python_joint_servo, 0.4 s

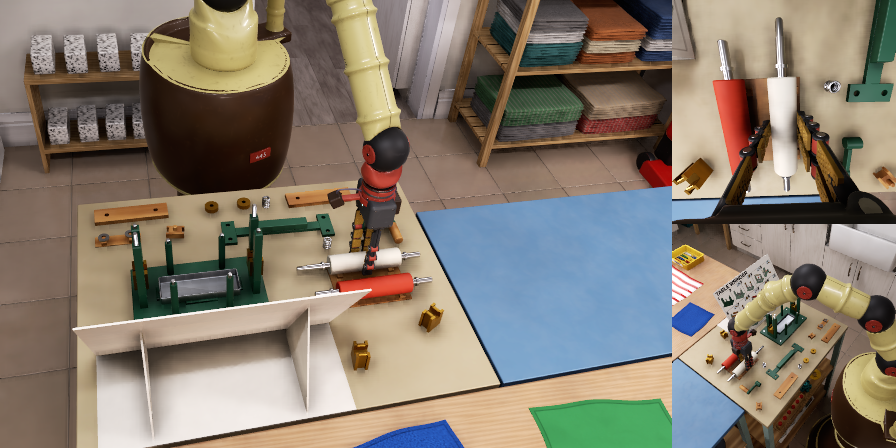R joints 4 31 31 81 0 37 -71, 649 -47 34, 0 0 -100, -92 40 0, 39. Torso joints 288. Base. Camera 1307 -782 1017, -53 51 -68, 62 78 11
arm.servo_j([0.075, 0.543, 0.537, 1.413, -0.004, 0.644, -1.232])
arm.gripper.move(0.039)
torso.move(0.288)
base.move(0.000, 0.000, 0.000)

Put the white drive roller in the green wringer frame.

arm.servo_j([0.078, 0.444, 0.521, 1.473, -0.004, 0.698, -1.235])
arm.gripper.move(0.030)
